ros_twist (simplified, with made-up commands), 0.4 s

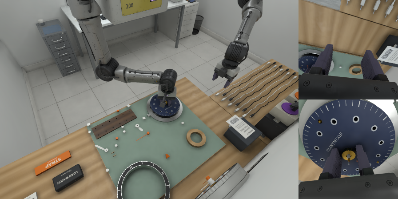R 324 -5 62, 0 0 -100, -64 -76 0, 33. L 450 248 191, 0 1 -100, 100 9 0, 60. Base. Camera 736 -409 756, -52 37 -77, 56 83 2

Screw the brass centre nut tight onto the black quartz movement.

right_twist: {linear: {x: -0.001, y: 0.001, z: -0.001}, angular: {x: -0.01, y: -0.01, z: 1.95}}
right_gripper: {position: 0.033}
left_twist: {linear: {x: 0.000, y: 0.000, z: 0.000}, angular: {x: 0.00, y: 0.00, z: 0.00}}
left_gripper: {position: 0.060}
cmd_vel: {linear: {x: 0.000, y: 0.000}, angular: {z: 0.000}}
